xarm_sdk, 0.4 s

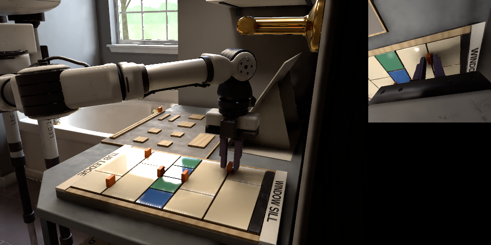R 802 213 49, 0 -1 -100, 97 22 -1, 19. Base. Camera 1070 -339 339, -56 77 -30, 81 58 0
arm.set_servo_cartesian([802.4, 213.2, 49.0, -179.6, 0.4, 102.9])
arm.set_gripper_position(144)
base.move(0.0, 0.0, 0.0)

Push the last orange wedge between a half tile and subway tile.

arm.set_servo_cartesian([801.1, 213.9, 59.9, -179.7, 0.2, 102.9])
arm.set_gripper_position(154)
base.move(-0.1, 0.0, 0.0)
